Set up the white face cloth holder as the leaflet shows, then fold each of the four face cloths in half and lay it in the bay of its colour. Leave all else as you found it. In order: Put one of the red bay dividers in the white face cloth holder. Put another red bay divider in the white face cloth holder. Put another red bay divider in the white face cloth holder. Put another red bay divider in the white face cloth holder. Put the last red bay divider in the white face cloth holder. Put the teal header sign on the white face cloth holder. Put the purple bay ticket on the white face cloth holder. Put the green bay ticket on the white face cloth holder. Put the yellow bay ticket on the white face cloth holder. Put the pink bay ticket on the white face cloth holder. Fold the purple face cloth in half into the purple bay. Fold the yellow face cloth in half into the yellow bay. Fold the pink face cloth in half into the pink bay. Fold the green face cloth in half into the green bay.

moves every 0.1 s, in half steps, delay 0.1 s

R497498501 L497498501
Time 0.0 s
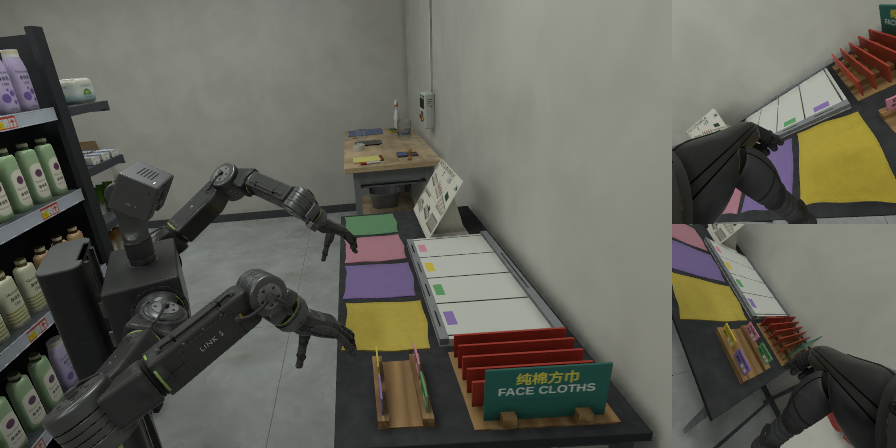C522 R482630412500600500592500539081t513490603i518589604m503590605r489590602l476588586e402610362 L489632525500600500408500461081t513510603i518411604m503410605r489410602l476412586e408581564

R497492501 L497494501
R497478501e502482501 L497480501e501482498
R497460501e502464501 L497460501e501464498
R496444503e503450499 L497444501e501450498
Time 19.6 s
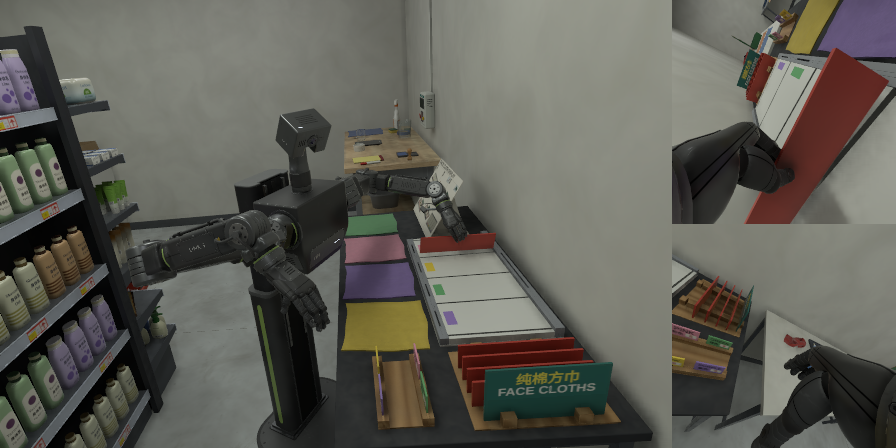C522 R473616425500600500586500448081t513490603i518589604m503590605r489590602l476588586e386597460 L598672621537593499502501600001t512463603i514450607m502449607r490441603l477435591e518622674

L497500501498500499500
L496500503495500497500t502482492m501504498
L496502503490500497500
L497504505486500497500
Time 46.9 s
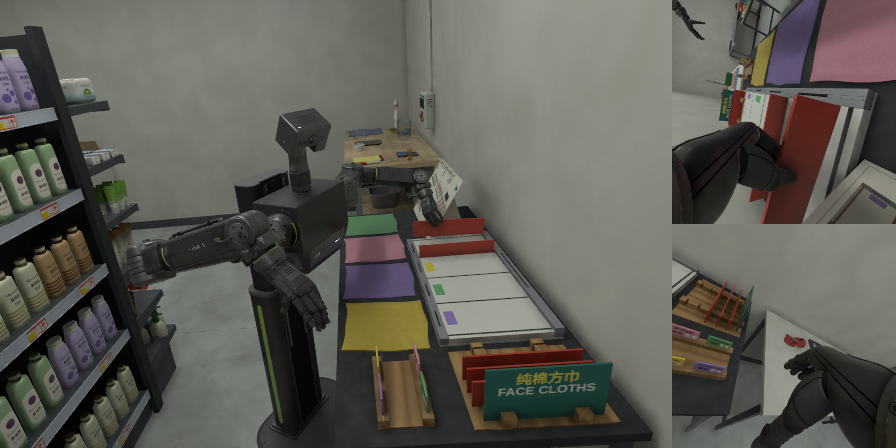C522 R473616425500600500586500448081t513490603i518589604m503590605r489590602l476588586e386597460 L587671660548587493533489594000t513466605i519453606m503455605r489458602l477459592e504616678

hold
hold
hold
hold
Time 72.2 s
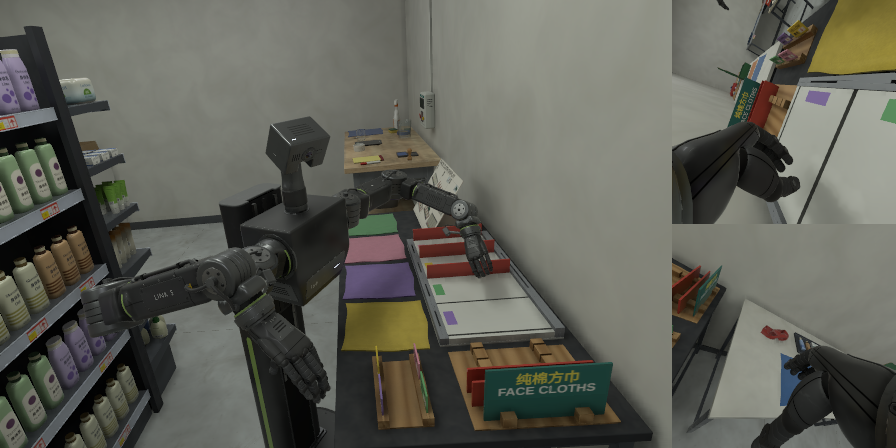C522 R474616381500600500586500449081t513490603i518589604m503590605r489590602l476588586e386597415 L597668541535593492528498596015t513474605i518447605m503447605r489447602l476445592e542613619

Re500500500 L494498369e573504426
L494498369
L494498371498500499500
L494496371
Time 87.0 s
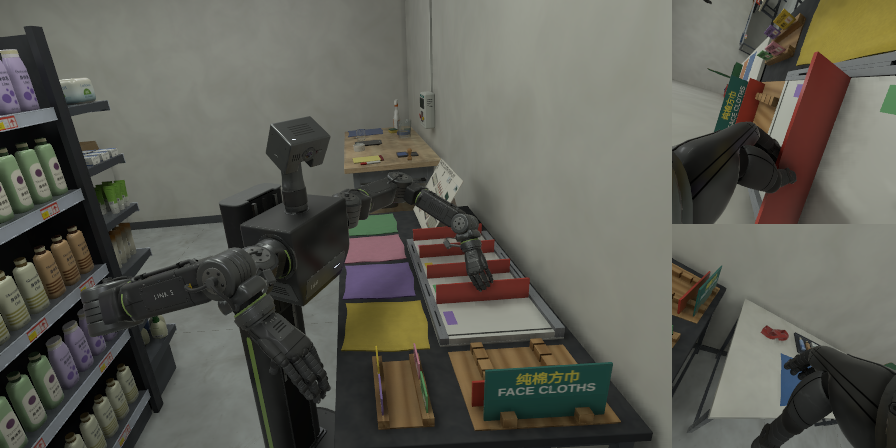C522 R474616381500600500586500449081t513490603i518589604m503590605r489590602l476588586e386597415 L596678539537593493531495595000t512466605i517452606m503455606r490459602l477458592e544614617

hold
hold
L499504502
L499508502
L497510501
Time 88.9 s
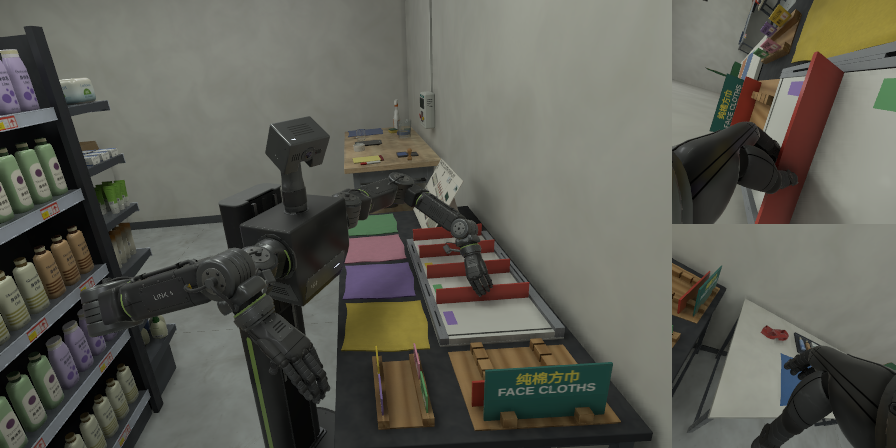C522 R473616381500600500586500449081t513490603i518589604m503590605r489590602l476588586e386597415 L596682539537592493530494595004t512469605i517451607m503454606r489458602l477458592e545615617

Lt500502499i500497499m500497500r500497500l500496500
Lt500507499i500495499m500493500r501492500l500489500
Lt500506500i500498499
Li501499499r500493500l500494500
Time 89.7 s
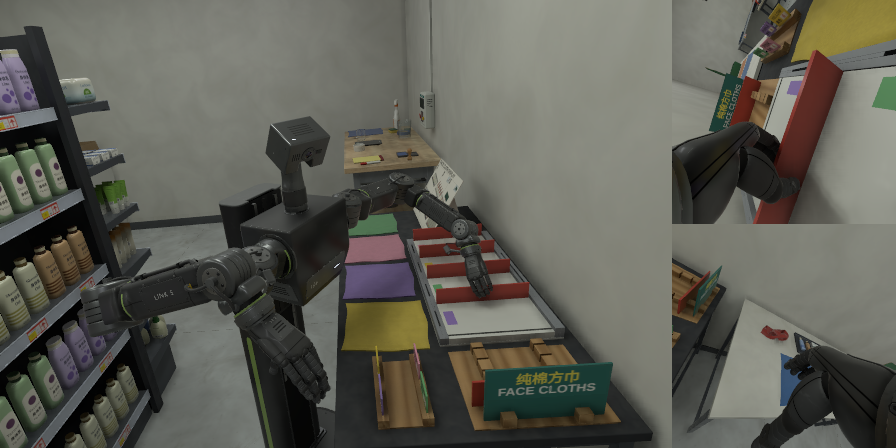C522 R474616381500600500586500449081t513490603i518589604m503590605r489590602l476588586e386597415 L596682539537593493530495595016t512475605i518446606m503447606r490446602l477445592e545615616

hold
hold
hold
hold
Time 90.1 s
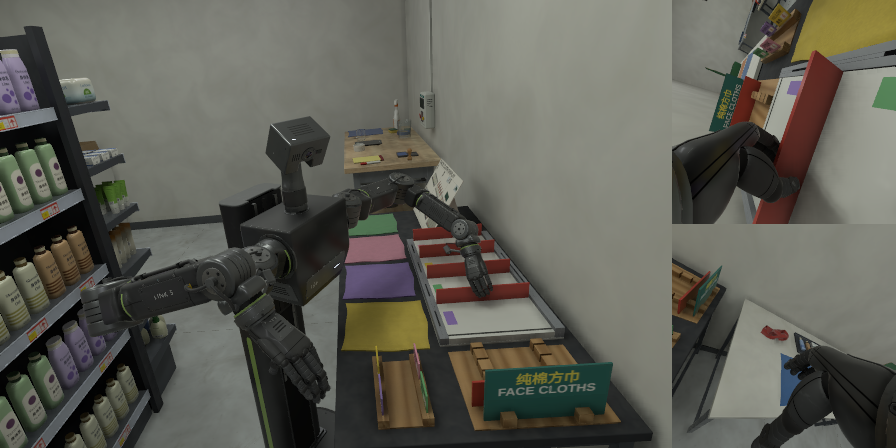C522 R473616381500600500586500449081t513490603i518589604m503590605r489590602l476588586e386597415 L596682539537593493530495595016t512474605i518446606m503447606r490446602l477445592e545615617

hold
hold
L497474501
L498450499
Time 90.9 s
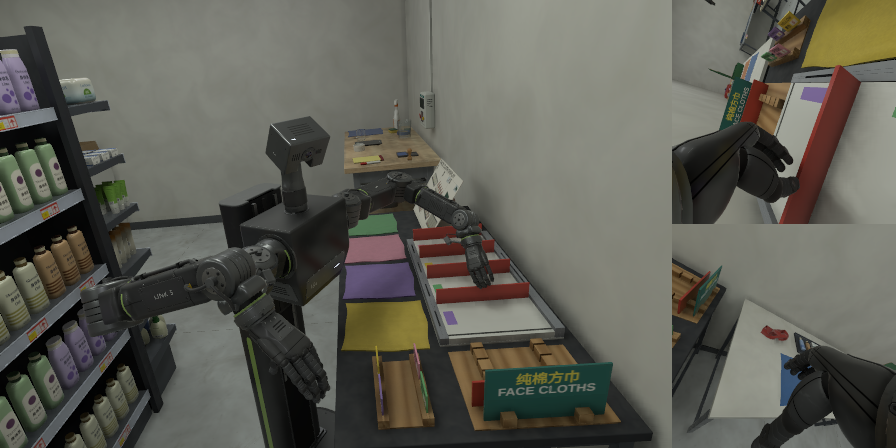C522 R473616381500600500586500449081t513490603i518589604m503590605r489590602l476588586e386597415 L596672536537592493530494595015t512474605i518446606m503447606r490446602l477445592e544614617

L498472380498500499500e567500432
L497486373496498498500e567502425
L494494374495498497500e563502423
L493498375492498498500
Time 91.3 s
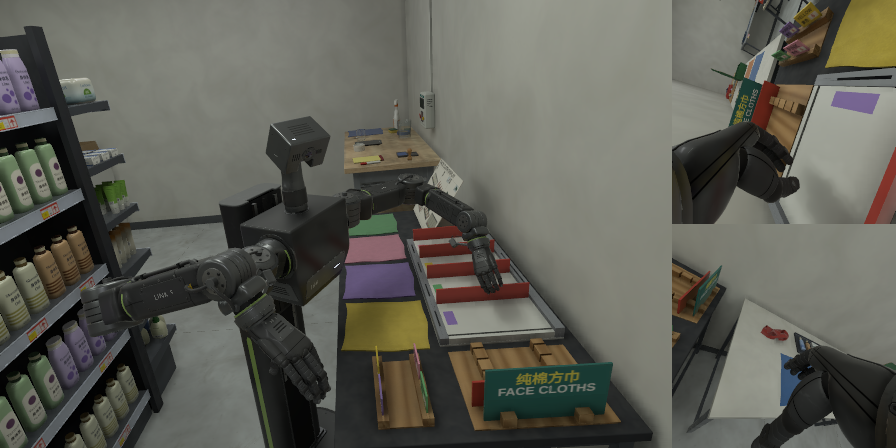C522 R474616381500600500586500449081t513490603i518589604m503590605r489590602l476588586e386597415 L597668518538592493530495595015t512474605i518446606m503447606r490446602l477445592e553614608

L494498374492498498500
L494498374492498498500
L494500371492498498500
L494500371492498498500
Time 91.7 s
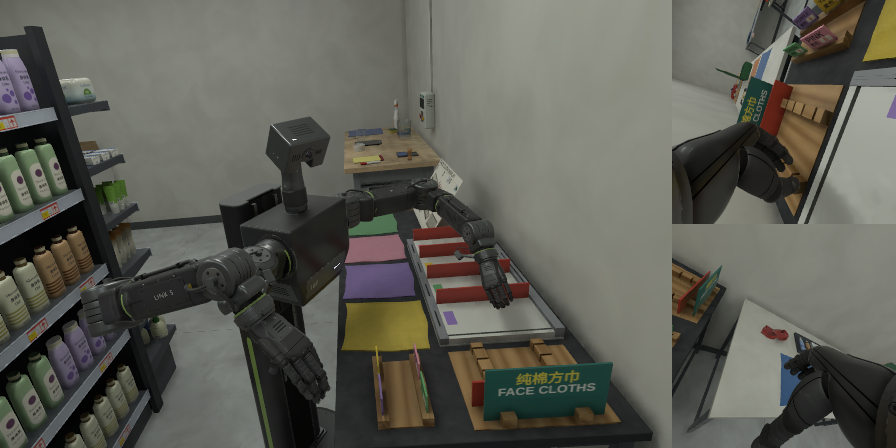C522 R473616381500600500586500449081t513490603i518589604m503590605r489590602l476588586e386597415 L596667497539592490529498596015t512474605i518446606m503447606r490446602l477445592e563615594

L494500371492498498500
L494500374492498498500e530506391
L494502374492498498500
L494502374492498498500
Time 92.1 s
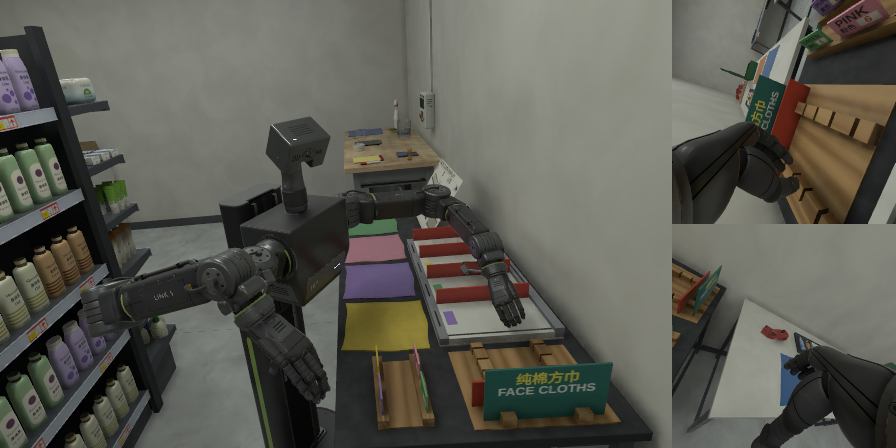C522 R473616381500600500586500449081t513490603i518589604m503590605r489590602l476588586e386597416 L596668476539591488527501596015t512474605i518446606m503447606r490446602l477445592e569617577

L495502376492496498500
L495502376492496498500
L497508377
L497516382495498497500
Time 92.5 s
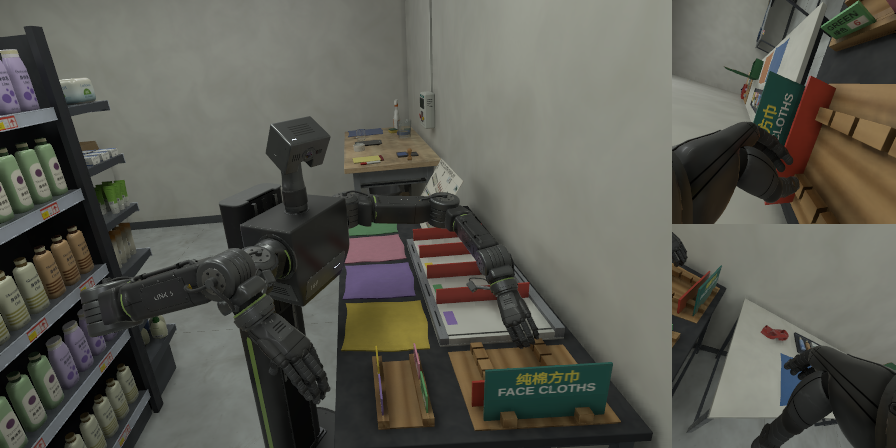C522 R473616381500600500586500449081t513490603i518589604m503590605r489590602l476588586e386597416 L595668456540590485526504597015t512474605i518446606m503447606r490446602l477445592e572618559

L496522400e483514397
L497524423
L498516453
hold
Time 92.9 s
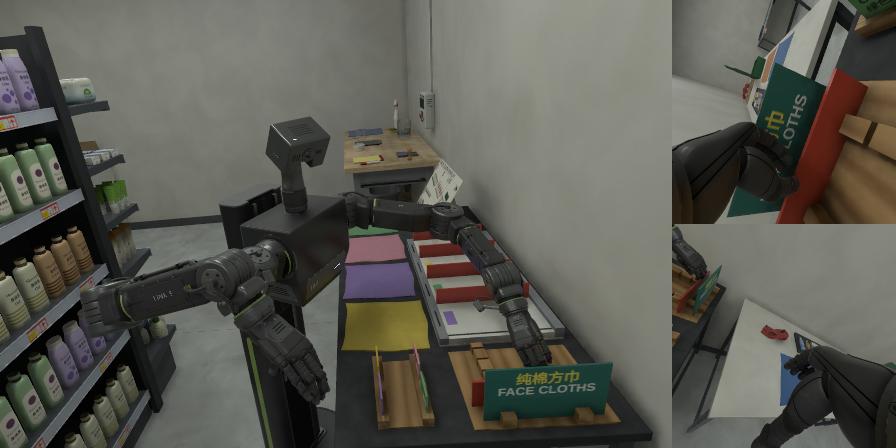C522 R473616381500600500586500449081t513490603i518589604m503590605r489590602l476588586e386597416 L595671440541590484525506597015t512474605i518446606m503447606r490446602l477445592e570620542

hold
hold
L499500502
hold
L499502502
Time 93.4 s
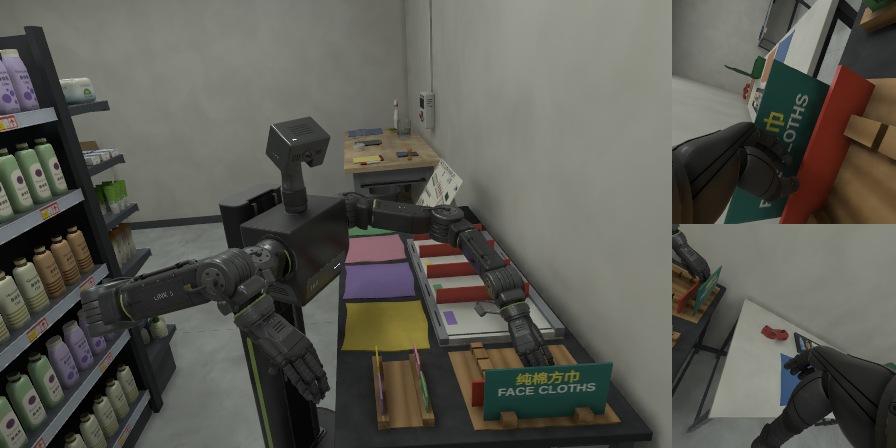C522 R473616381500600500586500449081t513490603i518589604m503590605r489590602l476588586e386597416 L595672438541590484525506597015t512474605i518446606m503447606r490446602l477445592e569621539

L500508500
L500516500
L500526500
L502534501498502499500
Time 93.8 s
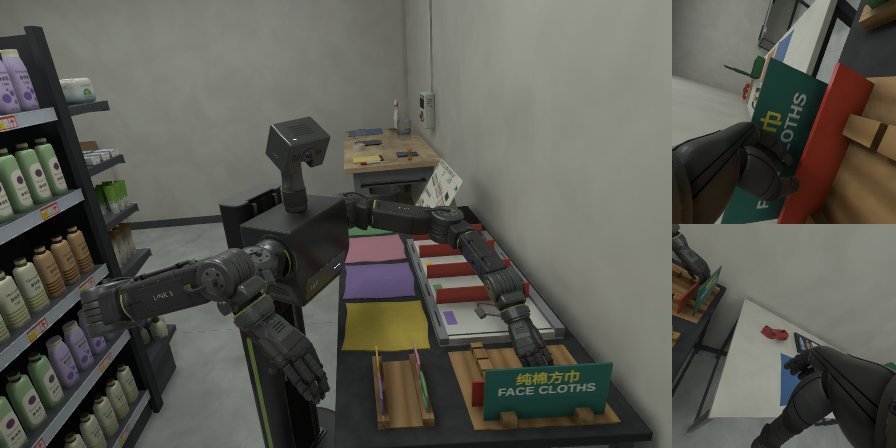C522 R473616381500600500586500449081t513490603i518589604m503590605r489590602l476588586e386597416 L595674437541590484525506597015t512474605i518446606m503447606r490446602l477445592e568622538

L500538500
L499536502
L499528502500500500500
L498520504
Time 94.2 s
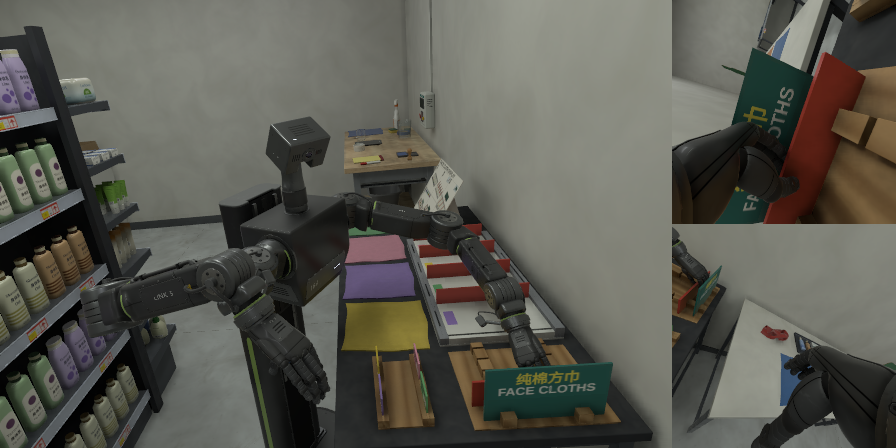C522 R473616381500600500586500449081t513490603i518589604m503590605r489590602l476588586e386597416 L595680437541589483526506596015t512474605i518446606m503447606r490446602l477445592e568625537

L499510502
hold
hold
hold
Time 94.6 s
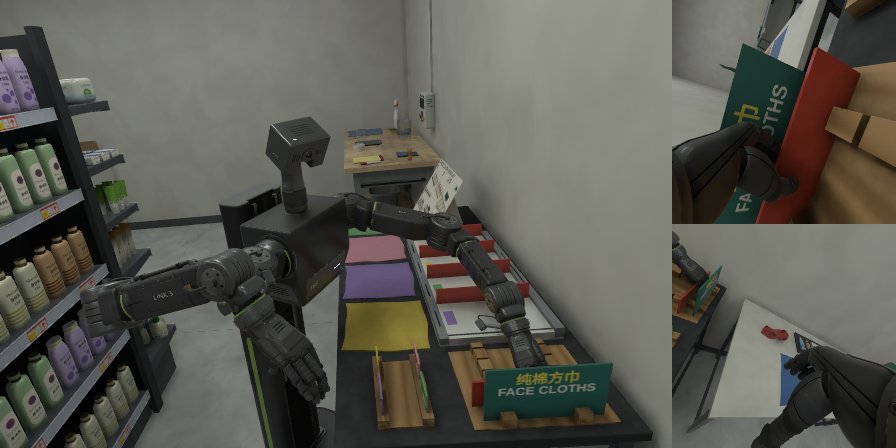C522 R473616381500600500586500449081t513490603i518589604m503590605r489590602l476588586e386597416 L595682437541590483526506596015t512474605i518446606m503447606r490446602l477445592e567627537

hold
hold
L500498504
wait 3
Lt500497500i500504500m500504500r500503500l500503500
Lt500495500i500506500m500506500r500505500l500506500
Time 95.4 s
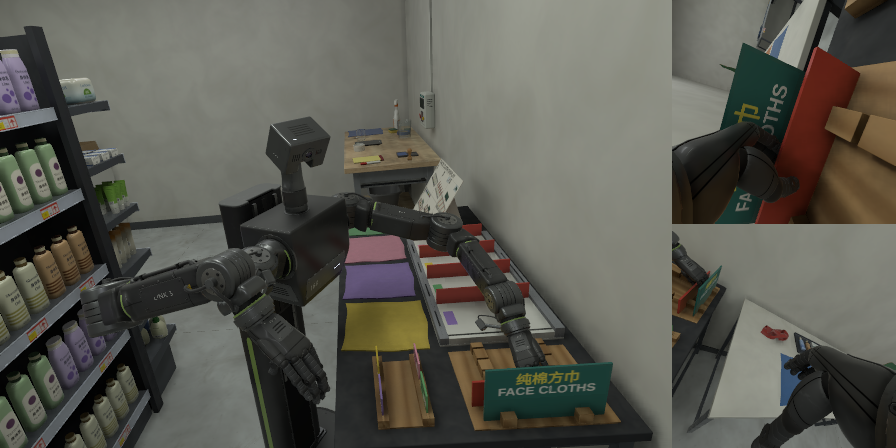C522 R473616381500600500586500449081t513490603i518589604m503590605r489590602l476588586e386597416 L595682437541590483526506596015t512474605i518446606m503447606r490446602l477445592e567627537

Lt500495500i500507500m500506500r500505500
Lt500495500i500507500m500506500r500506500l500506500
Lt500495500i500507499m500506499r500506500l500506500
Lt501494498i499506498m501502499r500508500l500507500
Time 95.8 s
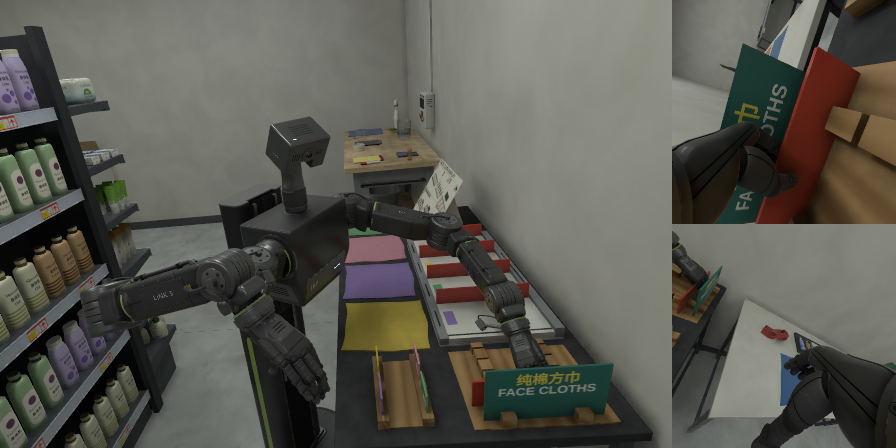C522 R473616381500600500586500449081t513490603i518589604m503590605r489590602l476588586e386597416 L595682437541590483526506596005t512470605i518452606m503453606r490452602l477451592e567627537

Lt502482492i499511495m501504497
Lt504471485i498516492m501506496
Lt504470483i498518491m500507496r501505497
L498498504t503470484i497519491m500508496r501506497l500501500
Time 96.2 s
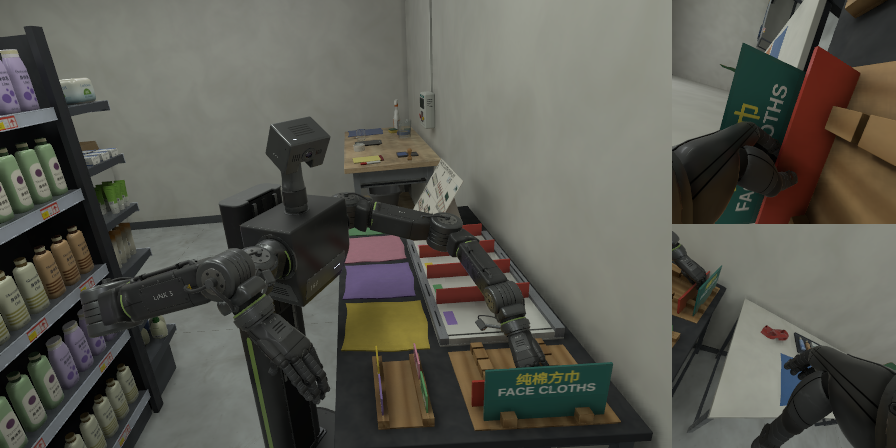C522 R473616381500600500586500449081t513490603i518589604m503590605r489590602l476588586e386597416 L595682437541590483526506596001t513468604i519453606m504455605r490457603l477457592e567627537

Lt503471484
Li497520490
hold
hold
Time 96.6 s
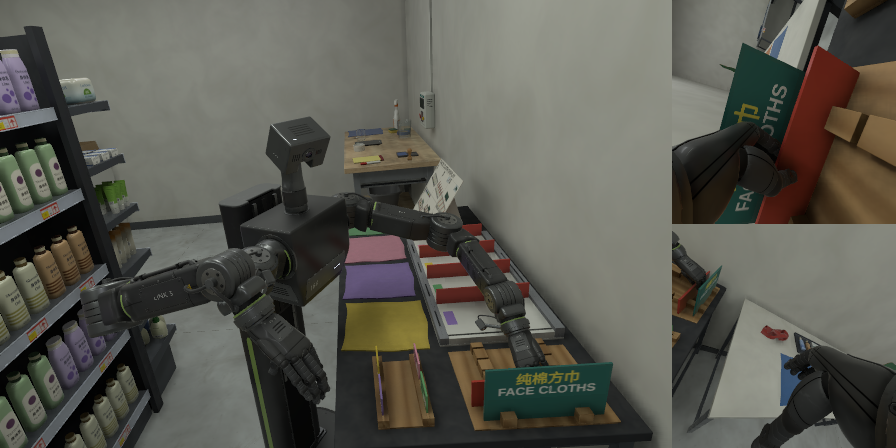C522 R473616381500600500586500449081t513490603i518589604m503590605r489590602l476588586e386597416 L595682437541590483526506596000t513467604i518453606m502456605r490458603l476458592e567627537

hold
L499482502
L500464504
L499440511
L499426522
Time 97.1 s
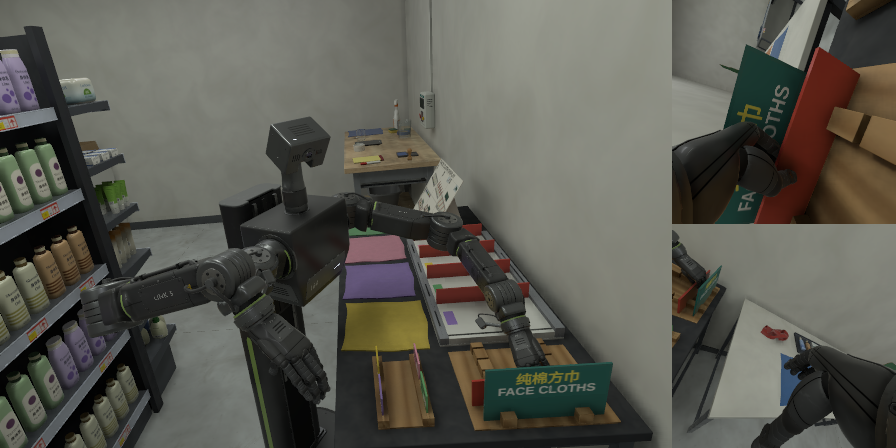C522 R473616381500600500586500449081t513490603i518589604m503590605r489590602l476588586e386597416 L595680437541590483526506596000t513467604i517454606m502456605r490458603l477458592e568626537

L499438543500500500500e516464545
L500458562502502501500t502471485m501507497e517470557
L500480578504504500500
L500492587504504500500
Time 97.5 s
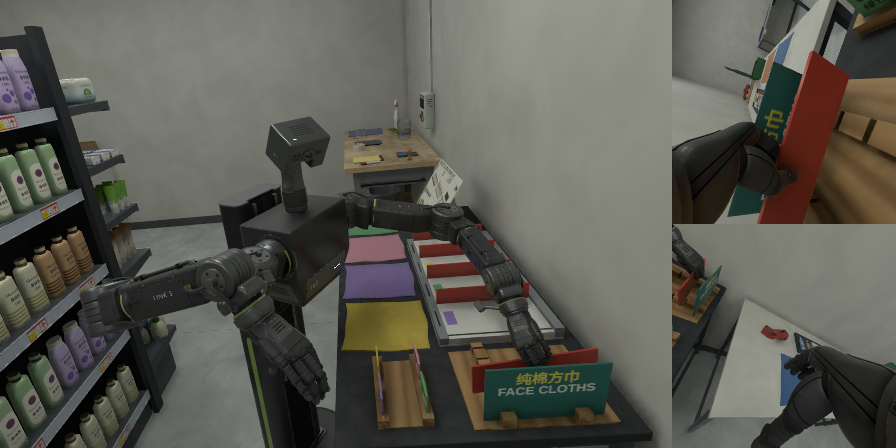C522 R473616381500600500586500449081t513490603i518589604m503590605r489590602l476588586e386597416 L595671442541590483526506596000t514467604i516453606m502456605r490460602l477458592e570621544

L501498594506504501500
L501500598506506501500
L500500603506506501500
L499500605506506501500
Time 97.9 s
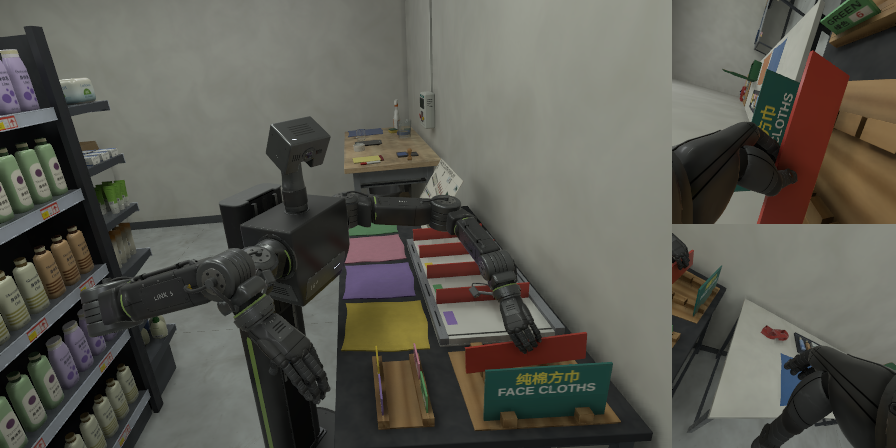C522 R473616381500600500586500449081t513490603i518589604m503590605r489590602l476588586e386597416 L596670456541590485529503596000t513467604i516453606m502456605r490460602l477458592e571619557

L501500606506506501500
L501500606506504501500e488488589
L501500606506504501500t501471484m502506497
L500500603506504501500
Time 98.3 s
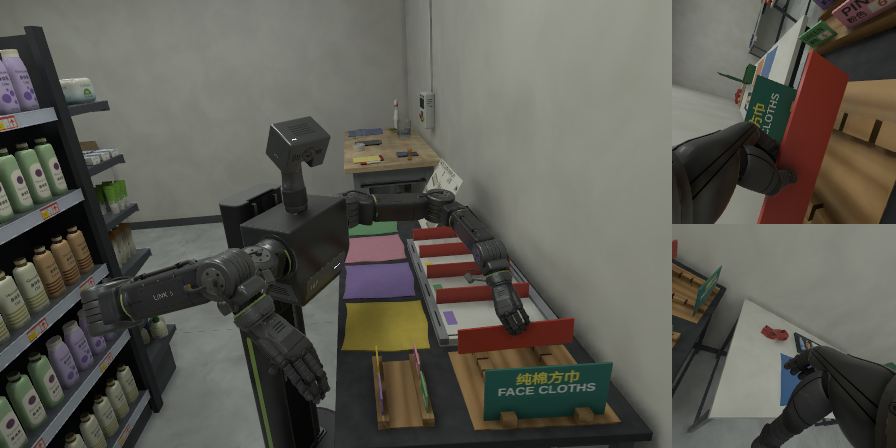C522 R473616381500600500586500449081t513490603i518589604m503590605r489590602l476588586e386597416 L596670473541590486531500595000t513467604i516453606m502456605r490460602l477458592e570618571

L501504601504504500500
L502508597
L499510584
L500510566
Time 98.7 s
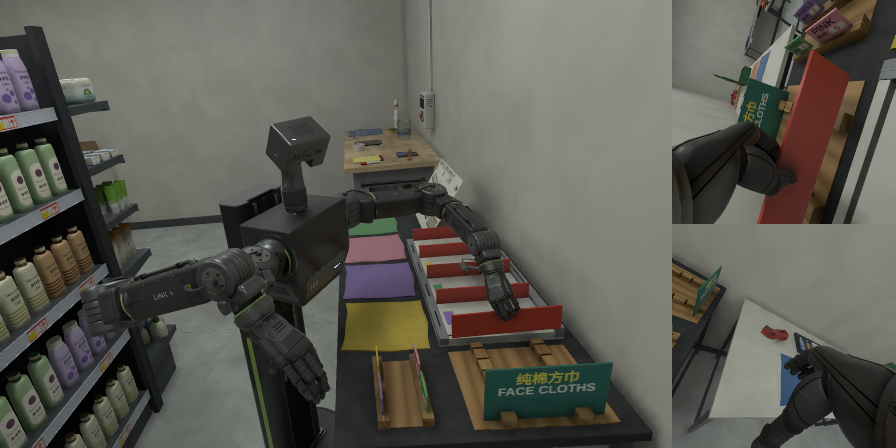C522 R473616381500600500586500449081t513490603i518589604m503590605r489590602l476588586e386597416 L596670489540591488533498594000t513467604i516453606m504456605r490460602l477458592e567617585

L499508543
Lt500471484
hold
hold
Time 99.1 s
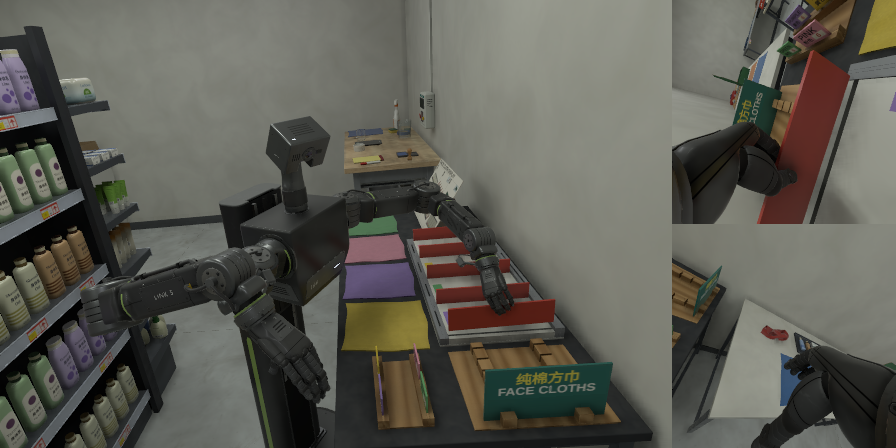C522 R473616381500600500586500449081t513490603i518589604m503590605r489590602l476588586e386597416 L596672497540591488534498594000t513467604i516453606m504456605r490460602l477458592e564617592

hold
L499500502
L499504502501500503500
L499510502
L499514502501500503500
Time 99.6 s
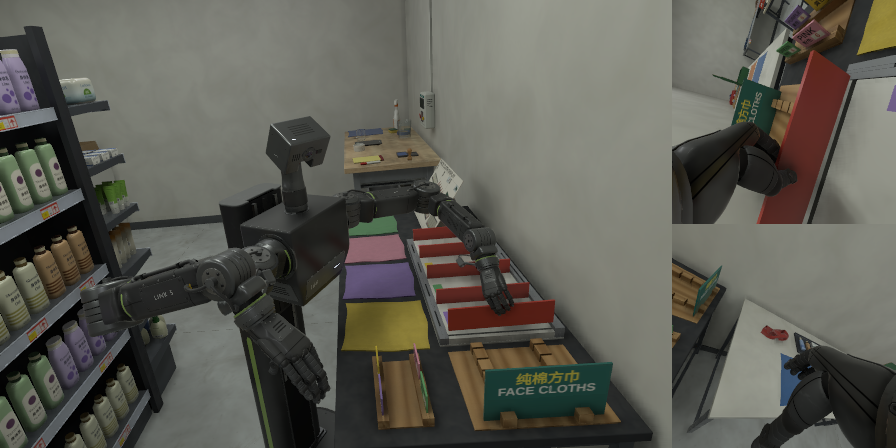C522 R473616381500600500586500449081t513490603i518589604m503590605r489590602l476588586e386597416 L596672497539591488534498594000t513467604i516453606m504456605r490460602l477458592e564617592

L499516502501500503500
L497518501
L497518501
L499518502
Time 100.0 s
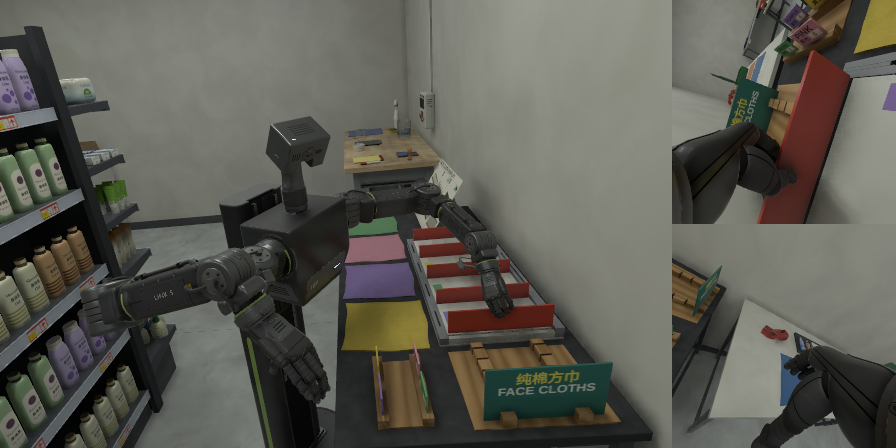C522 R474616381500600500586500449081t513490603i518589604m503590605r489590602l476588586e386597416 L596675497538592489534498594000t513467604i516453606m504456605r490460602l477458592e564618591

L499514502t499471484i499521490m499505497
L499512502
hold
hold
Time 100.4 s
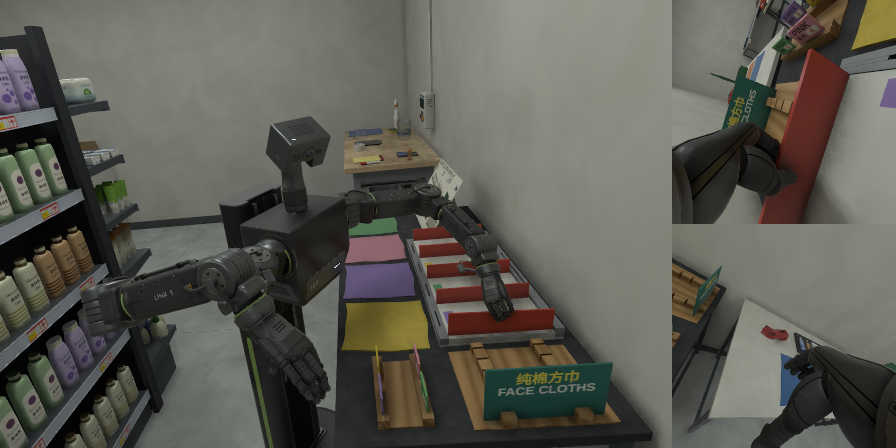C522 R474616381500600500586500449081t513490603i518589604m503590605r489590602l476588586e386597416 L597678497538592488533498594000t513467604i519453606m503456605r490460602l477458592e564620591

Li497520490m501505498
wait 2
L495502502499500497500
L495504502
L496504503500500496500
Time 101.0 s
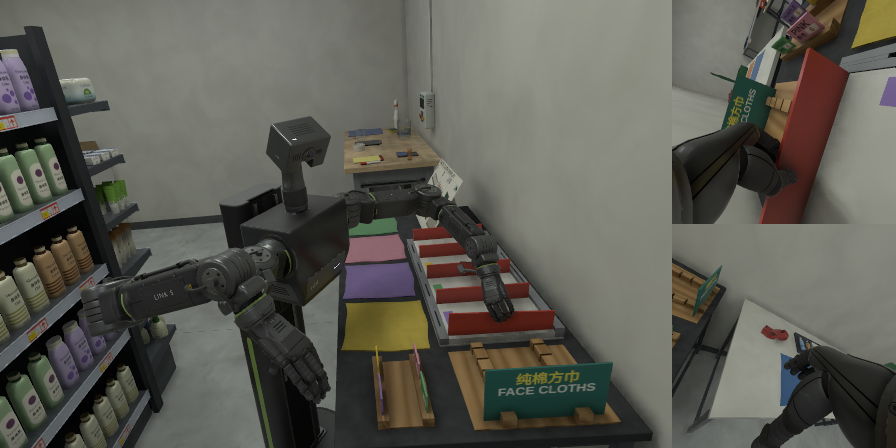C522 R474616381500600500586500449081t513490603i518589604m503590605r489590602l476588586e386597416 L597678497538592488533498594000t513467604i519453606m503456605r490460602l477458592e564620591

L496504503500500496500
L495506502501500494500
hold
L495504502
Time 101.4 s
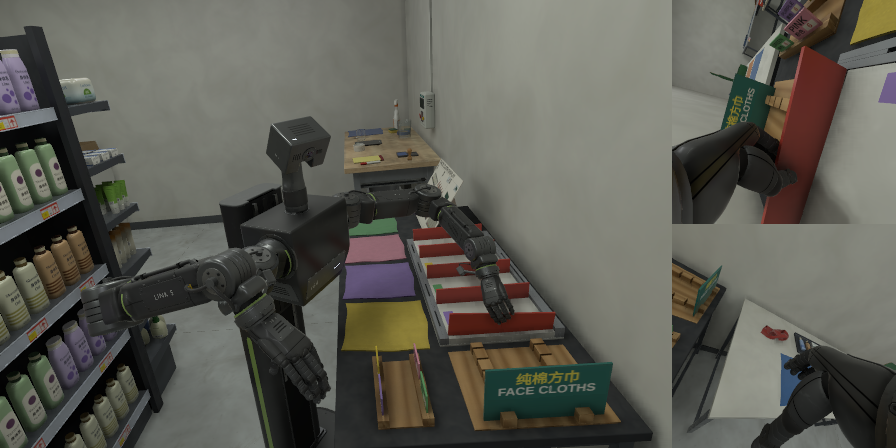C522 R474616381500600500586500449081t513490603i518589604m503590605r489590602l476588586e386597416 L597679497541591488533498594000t513467604i519453606m503456605r490459602l477458592e564620591

L495504504501502498500
hold
hold
L495502502
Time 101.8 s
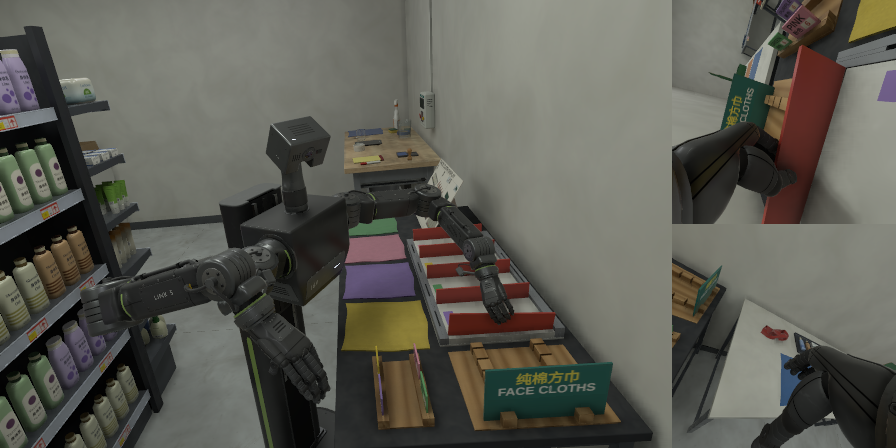C522 R473616381500600500586500449081t513490603i518589604m503590605r489590602l476588586e386597416 L597679497542590488533497594000t513467604i519453606m503456605r490459602l477458592e564620591

hold
hold
hold
L494498503499500497500
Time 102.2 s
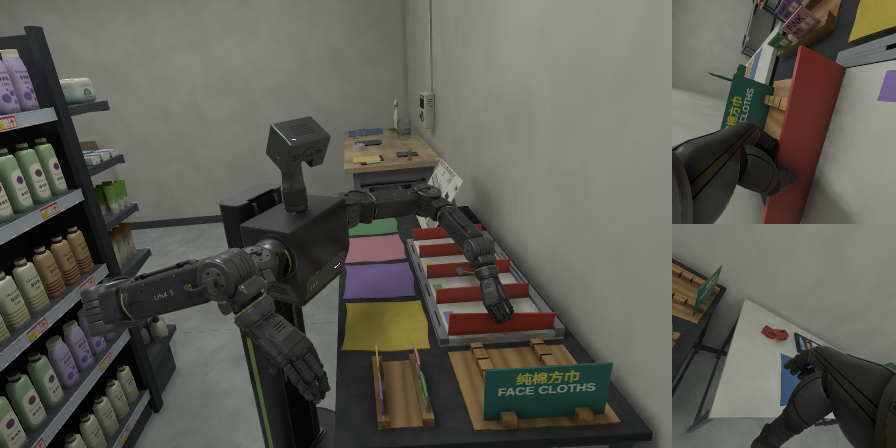C522 R474616381500600500586500449081t513490603i518589604m503590605r489590602l476588586e386597416 L597679497542590488533497594000t513467604i519453606m503456605r490459602l477458592e564620591

L494496503500500496500
L494492503
L494488503499502493500
L492486502499502493500e500486504
